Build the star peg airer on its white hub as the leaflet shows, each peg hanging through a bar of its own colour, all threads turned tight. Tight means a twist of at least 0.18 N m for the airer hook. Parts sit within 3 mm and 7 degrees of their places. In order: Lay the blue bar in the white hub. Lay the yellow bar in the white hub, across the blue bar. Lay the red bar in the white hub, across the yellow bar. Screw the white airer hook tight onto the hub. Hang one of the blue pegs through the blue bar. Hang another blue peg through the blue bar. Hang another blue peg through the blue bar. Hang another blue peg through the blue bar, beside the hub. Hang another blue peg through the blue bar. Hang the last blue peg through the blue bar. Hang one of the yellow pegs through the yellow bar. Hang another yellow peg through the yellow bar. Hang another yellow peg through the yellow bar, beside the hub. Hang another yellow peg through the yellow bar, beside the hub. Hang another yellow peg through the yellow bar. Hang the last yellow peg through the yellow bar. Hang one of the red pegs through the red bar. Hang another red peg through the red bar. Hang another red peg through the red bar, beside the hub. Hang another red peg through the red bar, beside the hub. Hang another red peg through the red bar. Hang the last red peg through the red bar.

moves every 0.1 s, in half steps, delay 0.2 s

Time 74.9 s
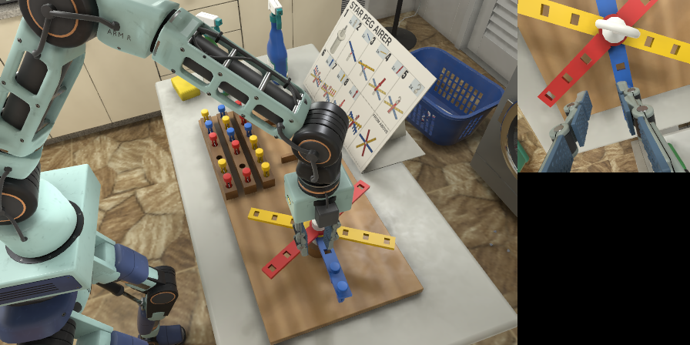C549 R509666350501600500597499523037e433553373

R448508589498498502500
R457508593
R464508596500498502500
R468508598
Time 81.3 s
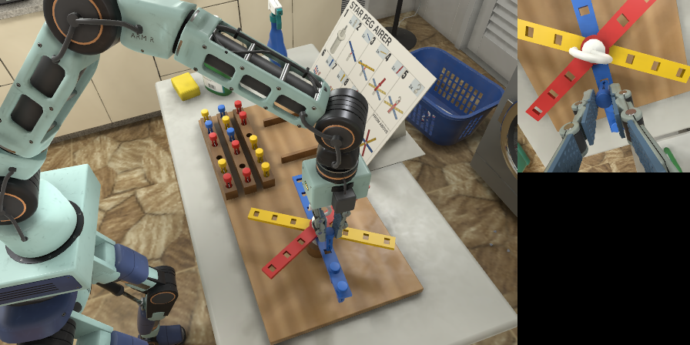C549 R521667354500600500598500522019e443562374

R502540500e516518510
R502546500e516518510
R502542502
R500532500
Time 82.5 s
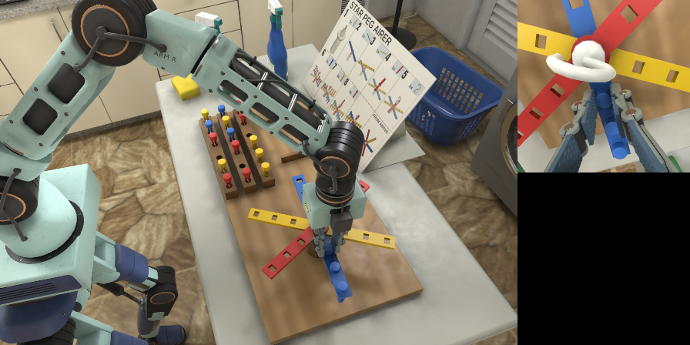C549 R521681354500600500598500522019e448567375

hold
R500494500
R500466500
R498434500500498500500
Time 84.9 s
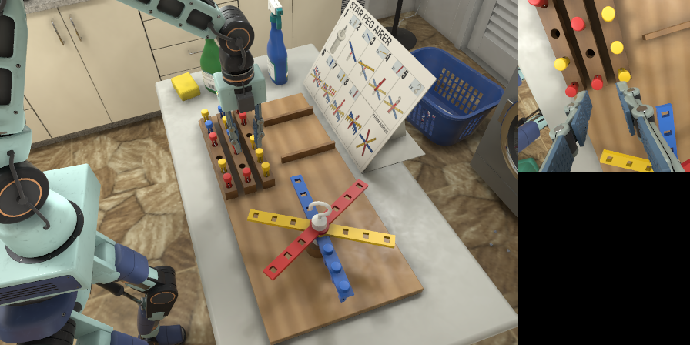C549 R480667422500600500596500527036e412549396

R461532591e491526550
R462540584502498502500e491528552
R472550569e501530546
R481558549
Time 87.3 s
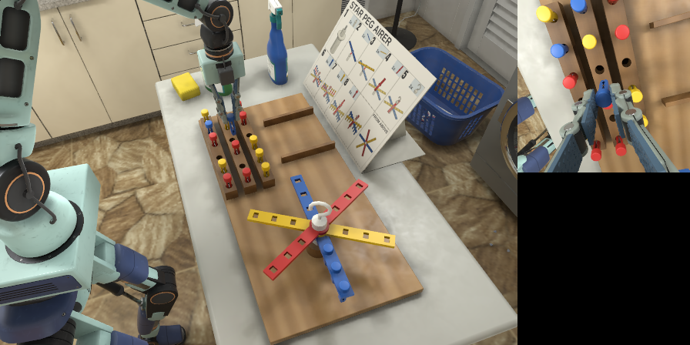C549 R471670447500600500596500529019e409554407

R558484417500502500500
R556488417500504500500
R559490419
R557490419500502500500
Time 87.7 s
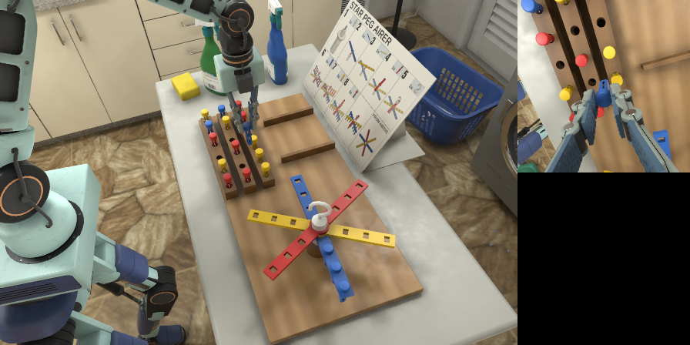C549 R483665429500600500596500527019e413551399

R557490419
R556488417498504498500
R558490417
R559490419500502500500
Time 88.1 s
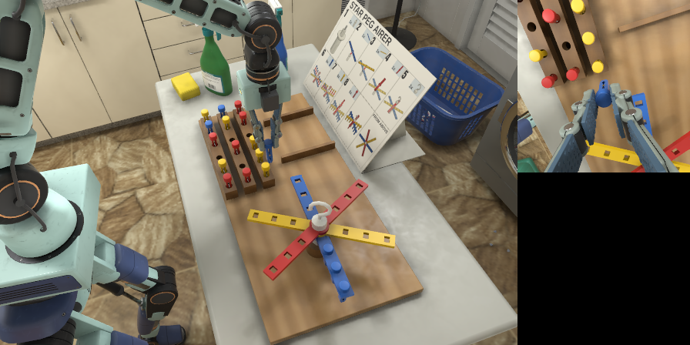C549 R495662411500600500597500525019e419551393

R558492417500502500500
R557498419500502498500
R553506421500502498500
R540520444
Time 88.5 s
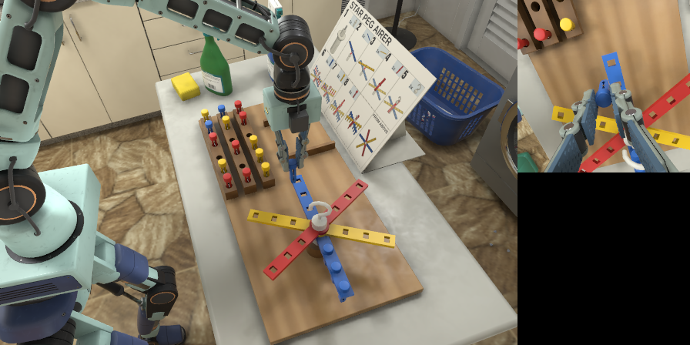C549 R509661390500600500597500523019e430554387

R523532466500502500500
R510522486
hold
hold
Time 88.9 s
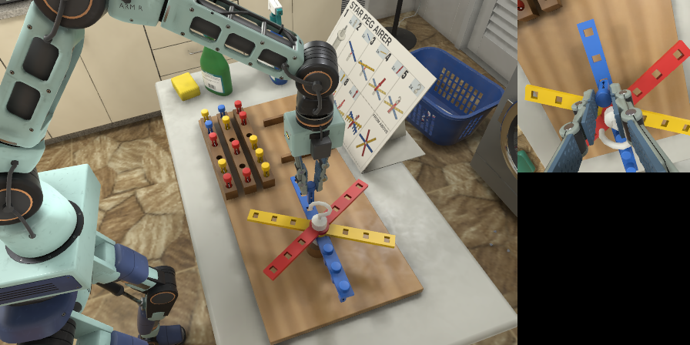C549 R515665381499600500598500522019e435558384

hold
hold
R496506499500496500500
R493510497500494500500
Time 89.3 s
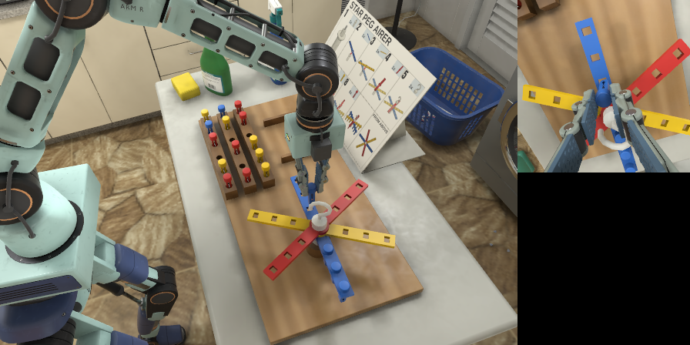C549 R515665381500600500598500522019e436558384

R496516499
R498522500
R500534500
R500542500
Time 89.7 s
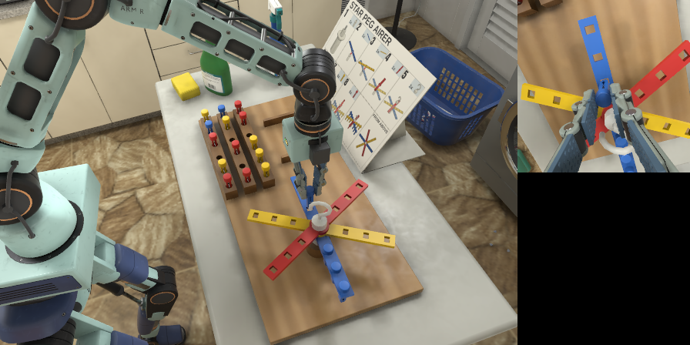C549 R515669381500600500597500524019e436559385

R502546500
R502542500
R500532500
R500520500
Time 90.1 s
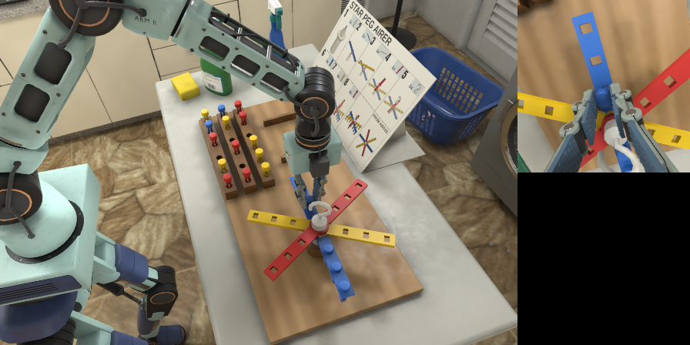C549 R515678381500600500597500524019e440563385

R500510500
hold
hold
hold
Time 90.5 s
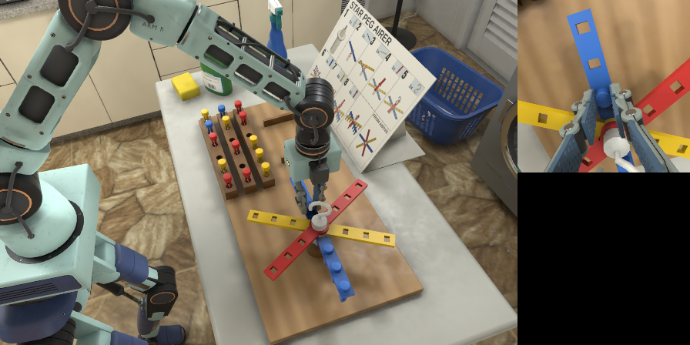C549 R515681381500600500597500524019e441564386

R500500500500500500517
hold
hold
hold
hold
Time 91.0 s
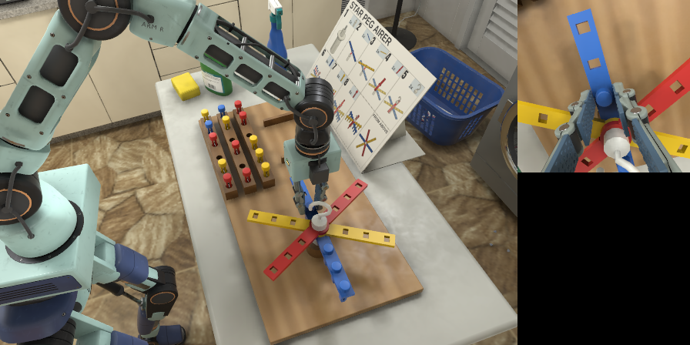C549 R515681381500600500597500524033e441563386

hold
R498482502
R497448505
R481436521500498500500
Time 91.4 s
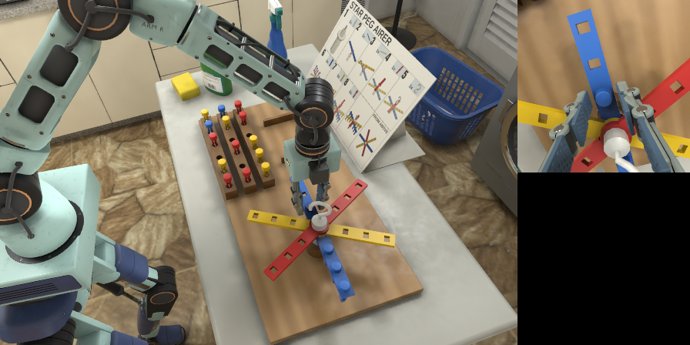C549 R515680381500600500597500524036e441563386

R459450551
R442472573
R433492583
R432504585498498500500
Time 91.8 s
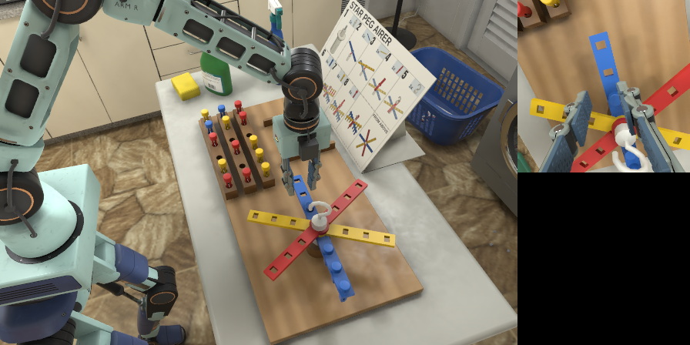C549 R507669391500600500597499525036e430555388

R433506583
R432506585500498502500
R431506583
R432506585
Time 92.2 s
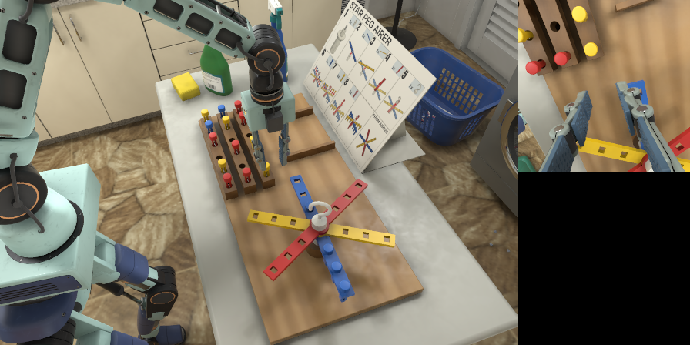C549 R492670409501600500596499526036e420552393

R432506585500498500500
R431506583
R433506583e464502530
R433508583500498502500
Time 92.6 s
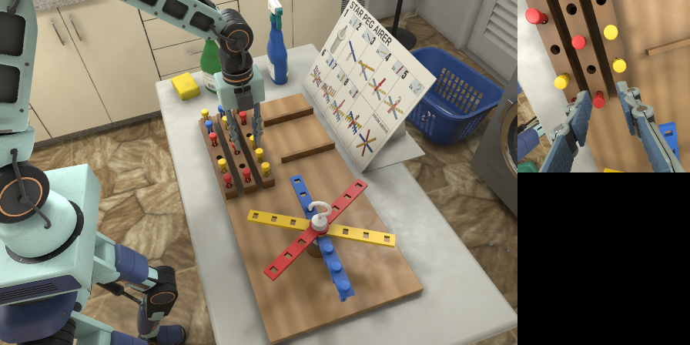C549 R477671428501600500596499527036e412550398

R434510585
R433514583
R433520581
R440534574502498500500
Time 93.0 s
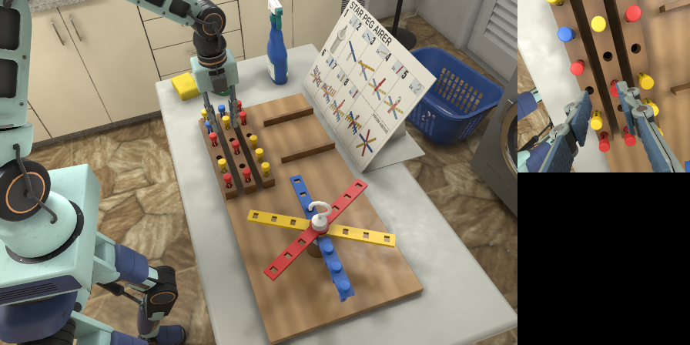C549 R463674447500600499596500528036e405552405

R452548560
R471554537
R488552516
R499538504
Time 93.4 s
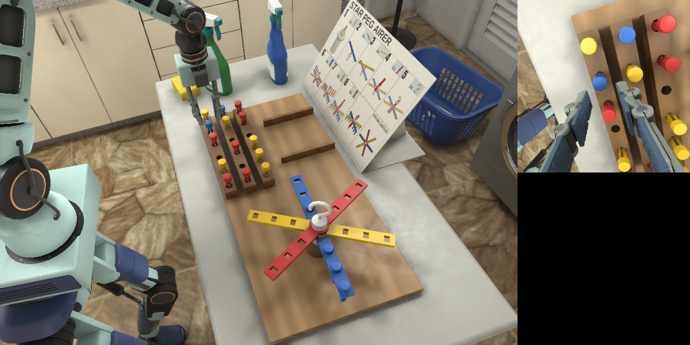C549 R452682459500600500596500529036e402556412

hold
R500502498
hold
hold
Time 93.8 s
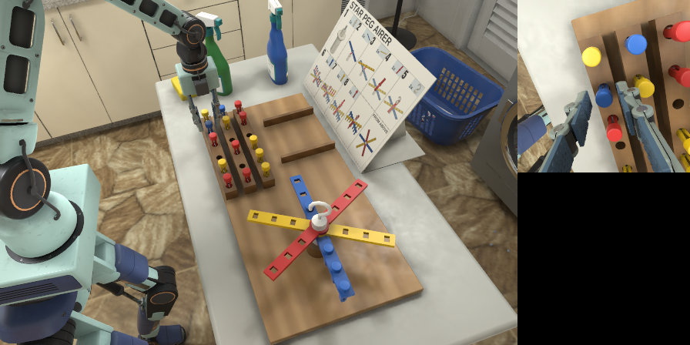C549 R452688461500600500596500529036e404559416

R500500500500500500464
hold
hold
hold
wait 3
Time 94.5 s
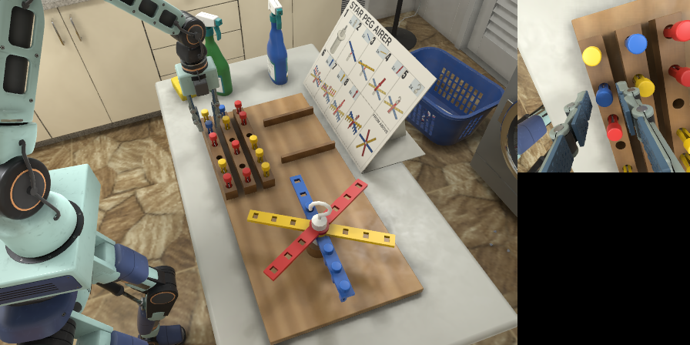C549 R452688460500600500596500529035e404559416

hold
hold
hold
R500482500
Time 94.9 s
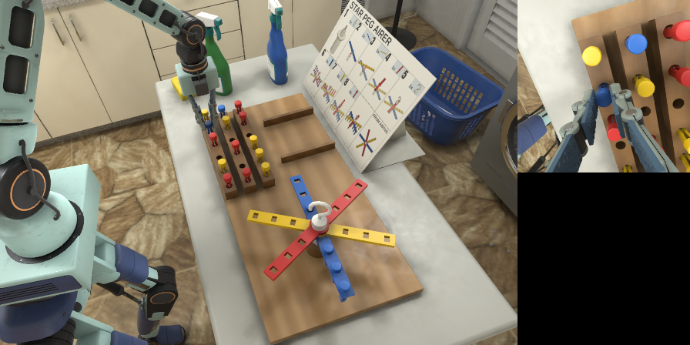C549 R452688460500600500596500529019e404559416

R500448500
R508424489
R526422472
R545434451
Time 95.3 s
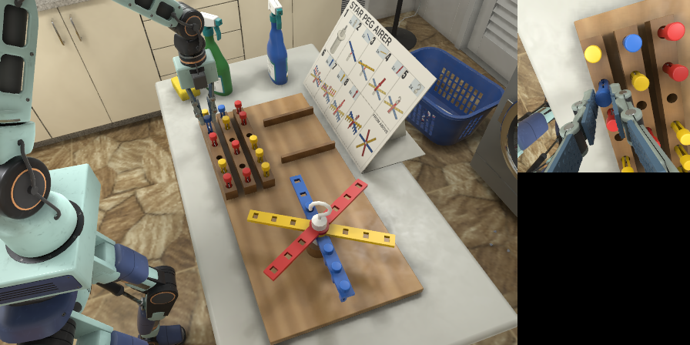C549 R452681460501600501596499529019e402557414

R559454435
R568470425498502502500
R569478423
R569484423500502500500
